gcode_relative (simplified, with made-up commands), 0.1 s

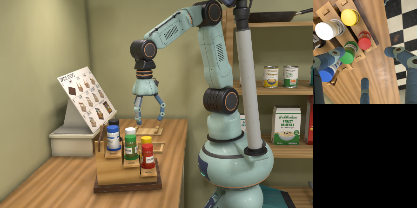R 323 188 1108, 0 2 -100, -45 89 2, 84, tips 0 -50 146, 43 25 147, -43 25 147. Base. Camera 428 1373 1445, -12 -97 -23, -99 13 -3

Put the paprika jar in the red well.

G91 G1 X-0.5 Y0.1 Z8.3 A0.0 B0.0 C0.0 S84.6
